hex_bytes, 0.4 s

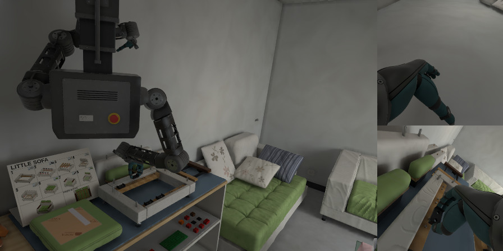R -273 711 1407, 0 100 -1, 62 1 78, 40, tips 15 21 124, 24 76 125, 6 76 125, -10 43 56. L -403 -47 1590, -69 54 48, -39 27 -88, 96, tips 15 12 123, 21 -106 124, 4 -106 125, -13 -107 122. Base. Camera 864, 2 25 97, 100 -9 0

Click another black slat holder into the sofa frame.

8387A78AB800800800BDC800800800800800800800800800800800800800800800800800800000800800800800800800800800800800800800800800800
